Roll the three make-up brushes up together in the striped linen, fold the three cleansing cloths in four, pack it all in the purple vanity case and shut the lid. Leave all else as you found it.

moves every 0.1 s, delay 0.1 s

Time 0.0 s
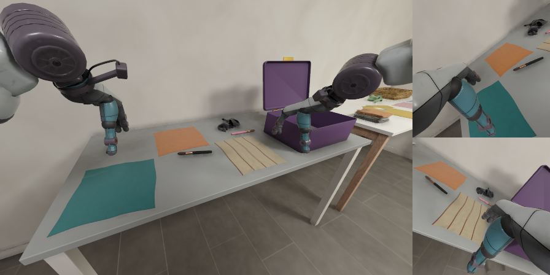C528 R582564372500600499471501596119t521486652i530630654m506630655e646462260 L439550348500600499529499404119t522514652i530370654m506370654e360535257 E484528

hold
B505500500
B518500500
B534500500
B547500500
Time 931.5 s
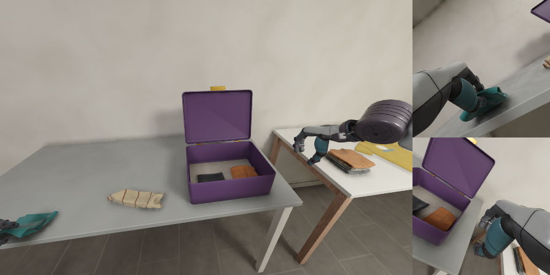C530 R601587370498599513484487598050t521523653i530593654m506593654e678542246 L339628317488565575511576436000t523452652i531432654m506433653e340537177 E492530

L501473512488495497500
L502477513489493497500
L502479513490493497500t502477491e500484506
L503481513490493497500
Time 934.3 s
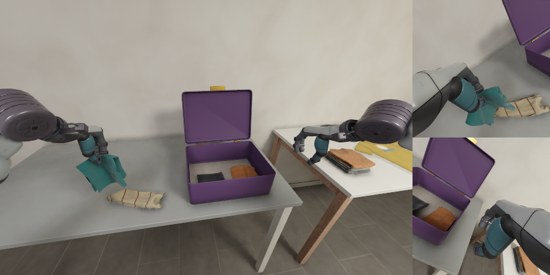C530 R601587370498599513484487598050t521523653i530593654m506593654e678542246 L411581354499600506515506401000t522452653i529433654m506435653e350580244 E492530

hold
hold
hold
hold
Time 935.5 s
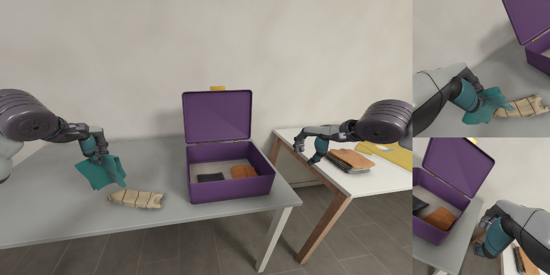C530 R601587370498599513484487598050t521523653i530593654m506593654e678542246 L411581354499600506515506401000t522452653i529433654m506435653e351580245 E492530

L534490510496500500500
L543488513496500500500
L543489513496500500500
L541490512496500500500e526497542
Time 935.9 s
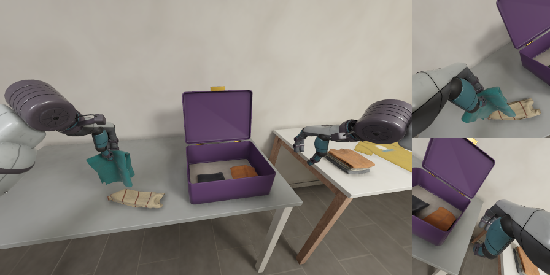C530 R601587370498599513484487598050t521523653i530593654m506593654e678542246 L422578357500600502515502401000t522452653i529433654m506435653e357582258 E492530

L540491511496500499500e522487538
L541493511497500499500e519481534
L541495512497500499500e518478532
L542496513496500499500e517473530
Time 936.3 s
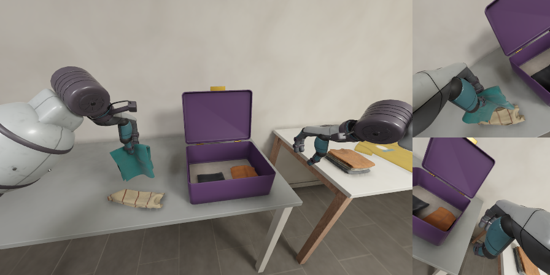C530 R601587370498599513484487598050t521523653i530593654m506593654e678542246 L439575362501600496516496401000t522452653i529433654m506435653e367577275 E492530

L542497513495500499500e518470530
L544497514495500499500e522469531
L545498514495500499500e525474530
L547497515495500499500e528473530
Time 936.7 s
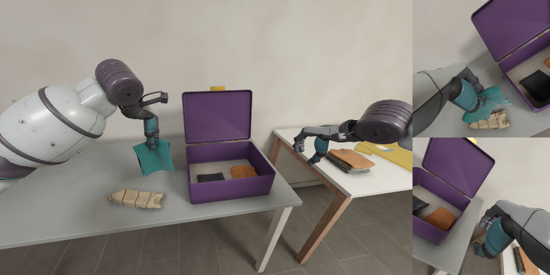C530 R601587370498599513484487598050t521523653i530593654m506593654e678542246 L457574368501599489516489402000t522452653i529433654m506435653e375565288 E492530

L547499514495500499500e531476529
L547499515495500498500e533482527
L546499515495500498500e533477525
L543499514495500499500e532479522
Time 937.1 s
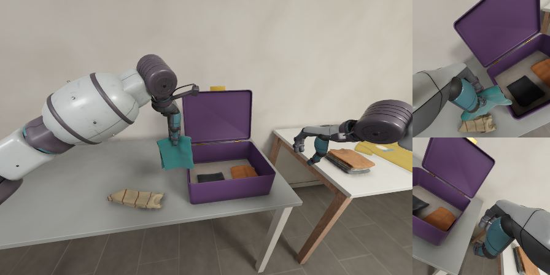C530 R601587370498599513484487598050t521523653i530593654m506593654e678542246 L477573374503598481516481403000t522452653i529433654m506435653e388555301 E492530

L539498514495500499500e535487521
L536500513495501499500e536495519
L532501512494500499500e533494516
L526503512492500498500e527490512
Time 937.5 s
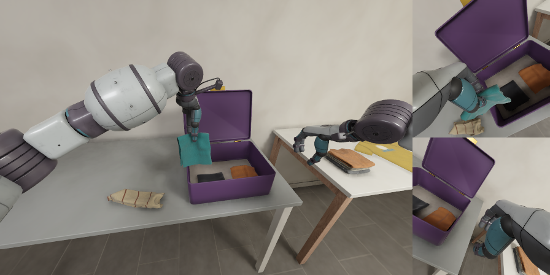C530 R601587370498599513484487598050t521523653i530593654m506593654e678542246 L494573380504596473515472405000t522452653i529433654m506435653e403549311 E492530

L522509511488500497500e526488511
L519520511486500497500e528497511
L517529511486500498500e529506510
L513533510486500498500e523504507
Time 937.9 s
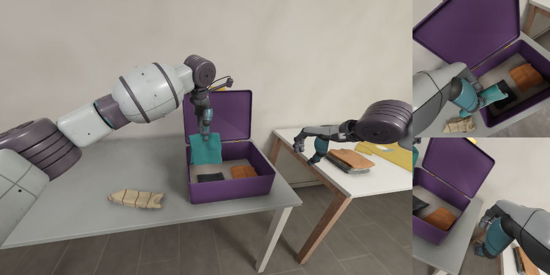C530 R601587370498599513484487598050t521523653i530593654m506593654e678542246 L504576384507590457514457411000t522452653i529433654m506435653e416545316 E492530

L510530509488500498500e519501505
L506525506491500498500e515505504
L504518504494500499500
L502510502
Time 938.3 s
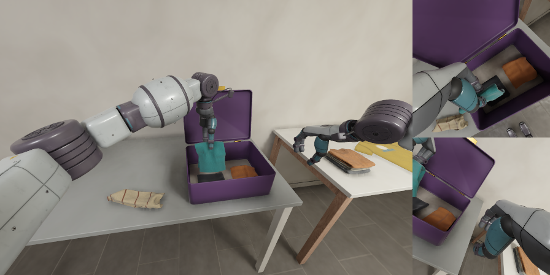C530 R601587370498599513484487598050t521523653i530593654m506593654e678542246 L509589387509580441512441421000t522452653i529433654m506435653e425547319 E492530

hold
L499501500
hold
hold
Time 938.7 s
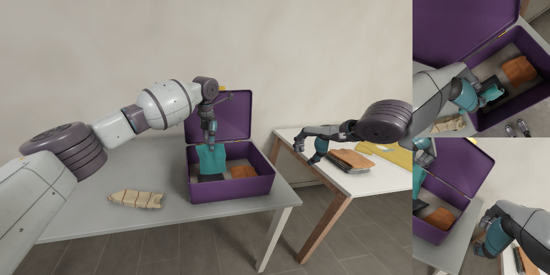C530 R601587370498599513484487598050t521523653i530593654m506593654e678542246 L510591387509579439512439422000t522452653i529433654m506435653e427548319 E492530

hold
hold
hold
hold
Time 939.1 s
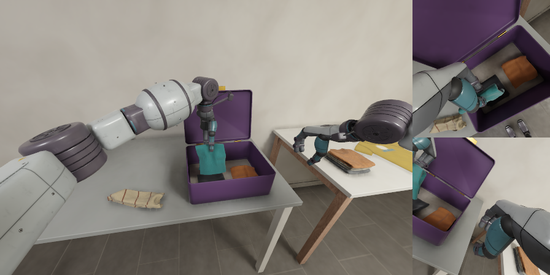C530 R601587370498599513484487598050t521523653i530593654m506593654e678542246 L509591387509579440512439422000t522452653i529433654m506435653e427549319 E492530

hold
hold
hold
hold
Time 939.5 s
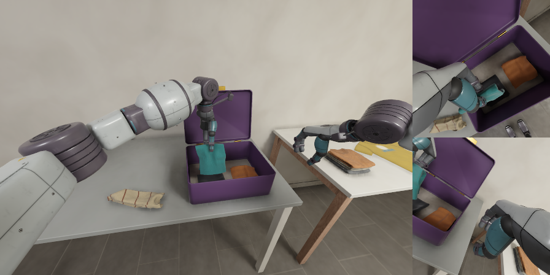C530 R601587370498599513484487598050t521523653i530593654m506593654e678542246 L509591387509579440512439422000t522452653i529433654m506435653e427549319 E492530

hold
L501503498499500499500
L502507495
L502512493498500500500
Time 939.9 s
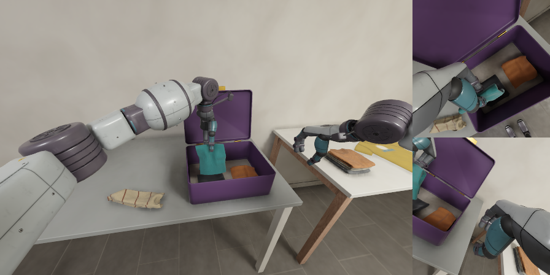C530 R601587370498599513484487598050t521523653i530593654m506593654e678542246 L510592387509579439512439422000t522452653i529433654m506435653e426549319 E492530

L502514493498500500500
L502515493498500500500
L502515493498500500500
L503516493498500499500
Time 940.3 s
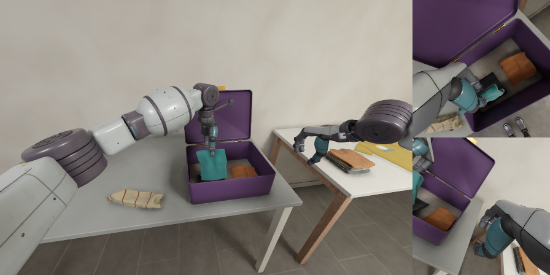C530 R601587370498599513484487598050t521523653i530593654m506593654e678542246 L511597384510577437512437424000t522452653i529433654m506435653e426553318 E492530

L503516493498500499500
L502516493498499500500
L501516494498500500500e498507498
L501517494498500499500e497507498
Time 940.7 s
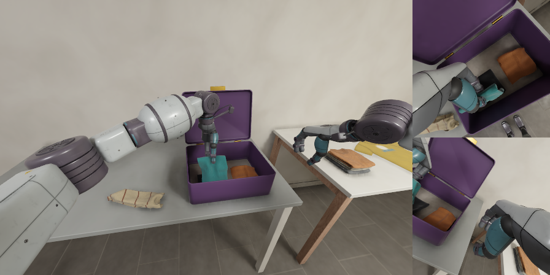C530 R601587370498599513484487598050t521523653i530593654m506593654e678542246 L512604381511575435512434425000t522452653i529433654m506435653e425558318 E492530

L502517494498500499500
L502518495498500500500
L501516497498500500500
L500514502498500500500
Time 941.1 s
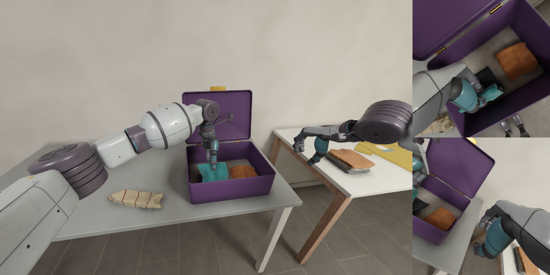C530 R601587370498599513484487598050t521523653i530593654m506593654e678542246 L512611378511573433511432427000t522452653i529433654m506435653e425561317 E492530

L499513506498500500500
L498513511497500500500
L498512515497500499500
L498512516498500499500
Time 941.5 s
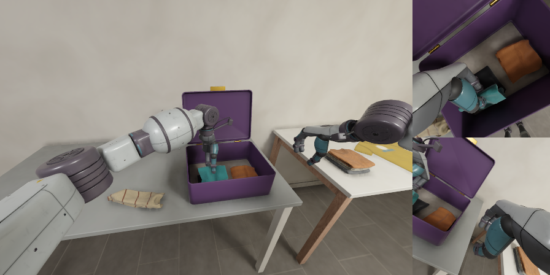C530 R601587370498599513484487598050t521523653i530593654m506593654e678542246 L512617380511571430511429430000t522452653i529433654m506435653e428564318 E492530

L498512514498500500500
L498513513498500500500
L499512512
L498513512499500500500
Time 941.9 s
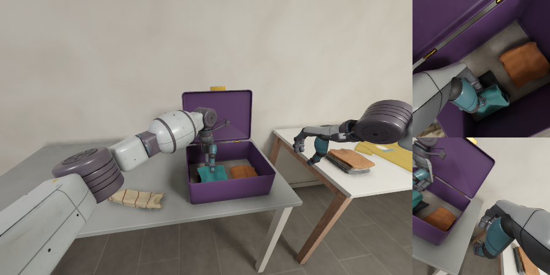C530 R601587370498599513484487598050t521523653i530593654m506593654e678542246 L511622387512568428510427433000t522452653i529433654m506435653e435565319 E492530

L498513512498500500500
L499513510
L499511508499500500500
L499509506
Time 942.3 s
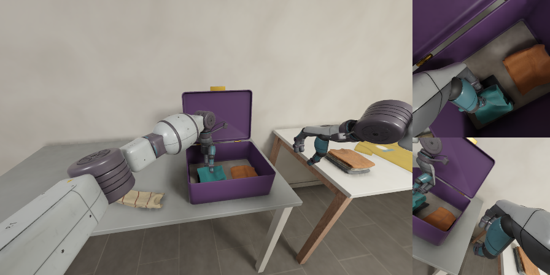C530 R601587370498599513484487598050t521523653i530593654m506593654e678542246 L510627391512566426510425435000t522452653i529433654m506435653e441567320 E492530

L499506504
L500503502500500500500
hold
hold
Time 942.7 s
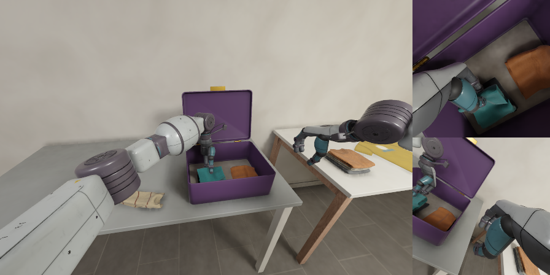C530 R601587370498599513484487598050t521523653i530593654m506593654e678542246 L510630393512565425510424435000t522452653i529433654m506435653e444567320 E492530

hold
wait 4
L499500501
L499501503
L499501505
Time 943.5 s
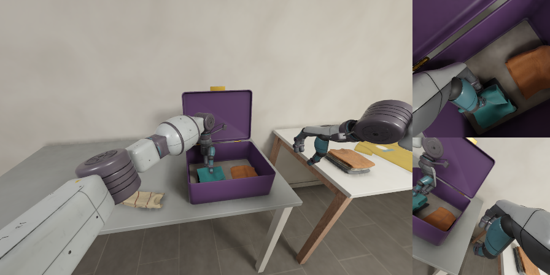C530 R601587370498599513484487598050t521523653i530593654m506593654e678542246 L510630394512565425510424435000t522452653i529433654m506435653e444567320 E492530

L500501505t503476491
L500500502t502483494i500510496m500502499
L500499499t501493498i500503499m500498500
L500497498t500505500i500494500m500492501
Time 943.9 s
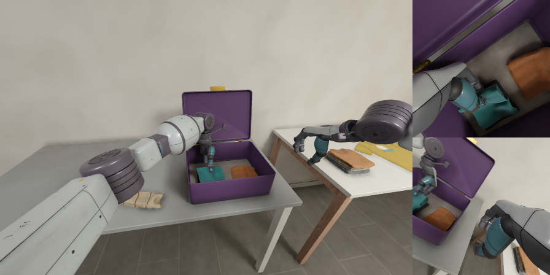C530 R601587370498599513484487598050t521523653i530593654m506593654e678542246 L510630395512565425510424435000t522452653i530433654m506434653e447567320 E492530

L500496497t500503501i500497501m500495501
L501496497t500507501i500493501m500493501
L501497497t500503500i500497500m500497500
L500498498t500505500i500495500m500495500
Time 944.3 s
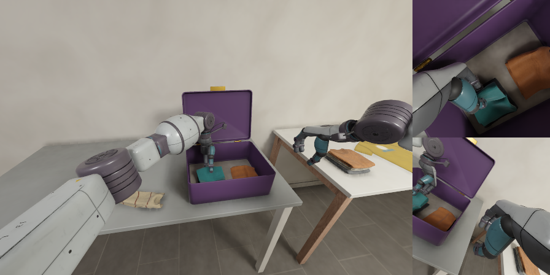C530 R601587370498599513484487598050t521523653i530593654m506593654e678542246 L510629394512565425510424435010t522457653i530427655m506427654e445567320 E492530

L500498498t500501500i500499500m500499500e497496501
L500499499t500503500i500497500m500497500
L500499500t500506500i500494500m500495500
Lt500509500i500492500m500492500
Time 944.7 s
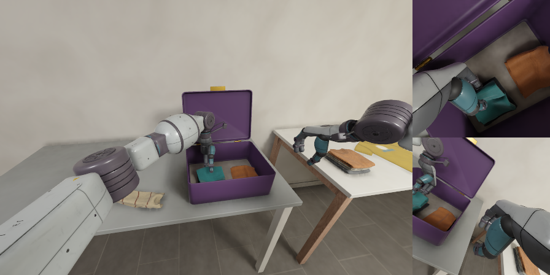C530 R601587370498599513484487598050t521523653i530593654m506593654e678542246 L510628393512565425510424435017t521460653i530424655m506423654e444565320 E492530

Lt500507500
hold
hold
hold
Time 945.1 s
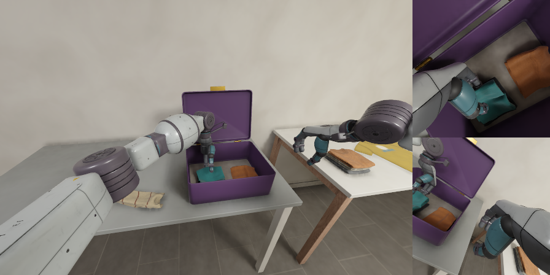C530 R601587370498599513484487598050t521523653i530593654m506593654e678542246 L510628393512565425510424435031t521468653i530416655m506416654e444566320 E492530

Lt500501500i500499500m500499500
L500499502502500500500
L500498503505500501500i500499500
L499497505509500502500
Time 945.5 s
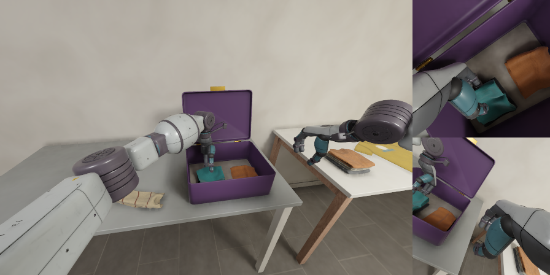C530 R601587370498599513484487598050t521523653i530593654m506593654e678542246 L510628394512567427510426434033t521469653i530415655m506415654e443565320 E492530

L498497505511500502500t500502500i500498500m500499500
L498497506512500501500
L499496506512500501500i500499500m500499500
L499496506512500502500
